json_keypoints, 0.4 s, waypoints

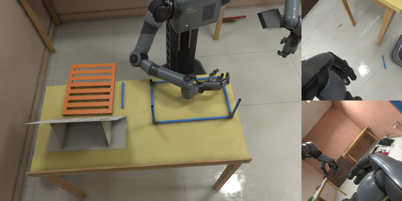R 432 18 887, -62 78 -1, 78 62 0, 42, tips 16 17 124, 26 76 124, 6 76 125, -13 40 67. L 394 402 908, -58 24 -78, -71 33 62, 35, tips 17 -21 123, 26 -72 124, 6 -72 125, -13 -40 67. Base. Camera 1135 -541 2051, -50 10 -86, 30 95 -6
{"right": {"points": [507.0, -75.7, 888.7, 408.2, -0.8, 886.9, 456.6, 37.5, 887.0], "thumb": [16.5, 17.3, 123.8], "index": [26.1, 75.5, 124.5], "middle": [5.6, 75.5, 124.8], "ring": [-13.1, 40.3, 66.6]}, "left": {"points": [462.8, 372.8, 1002.0, 374.4, 410.8, 925.2, 413.1, 392.7, 891.2], "thumb": [17.1, -21.0, 123.2], "index": [25.8, -72.2, 124.5], "middle": [5.6, -72.2, 124.7], "ring": [-13.1, -40.3, 66.7]}, "base": [0.0, 0.0, 0.000]}

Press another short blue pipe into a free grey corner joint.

{"right": {"points": [507.0, -75.7, 888.7, 408.4, -0.8, 886.9, 456.5, 37.4, 887.1], "thumb": [16.5, 17.2, 123.8], "index": [25.9, 75.6, 124.4], "middle": [5.6, 75.6, 124.8], "ring": [-13.2, 40.3, 66.4]}, "left": {"points": [469.6, 388.1, 990.4, 372.7, 424.7, 923.9, 409.2, 411.1, 885.7], "thumb": [17.2, -21.1, 123.2], "index": [26.3, -72.1, 124.5], "ring": [-13.2, -40.6, 66.2]}}
